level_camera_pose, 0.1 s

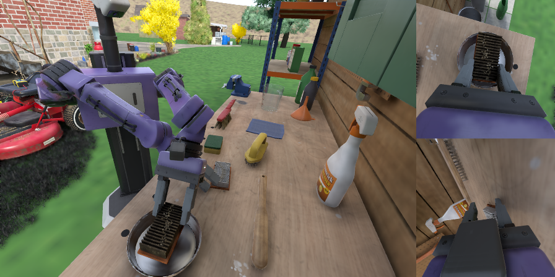R 24 378 396, 77 55 -32, -48 83 28, 43. L -60 333 257, -17 82 -55, -96 0 29, 51. Camera 1293, 2 50 86, 100 -5 0
R506595349577555468452583528043 L485583314483582445404500529051

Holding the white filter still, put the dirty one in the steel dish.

R506596349577556468451583528044 L485588314483582445404500529047
